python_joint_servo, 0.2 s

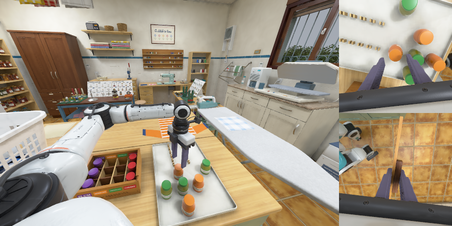R joints 147 64 -119 118 121 -101 4, 339 -300 296, 0 -1 -100, 73 -69 0, 19. L joints 86 63 -83 106 89 -94 32, 442 318 118, 0 0 -100, -18 -98 0, 58. Torso joints 390. Base. Head 46 25. Camera 135 66 543, 63 65 -42, 72 -70 0
right.servo_j([2.574, 1.121, -2.068, 2.051, 2.119, -1.770, 0.063])
right.gripper.move(0.019)
left.servo_j([1.504, 1.091, -1.449, 1.844, 1.561, -1.643, 0.566])
left.gripper.move(0.058)
torso.move(0.390)
base.move(0.000, 0.000, 0.000)
head.move(0.798, 0.429)

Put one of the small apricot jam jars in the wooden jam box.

right.servo_j([2.574, 1.120, -2.068, 2.050, 2.120, -1.771, 0.063])
right.gripper.move(0.000)
left.servo_j([1.481, 1.092, -1.456, 1.845, 1.544, -1.619, 0.565])
head.move(0.795, 0.430)
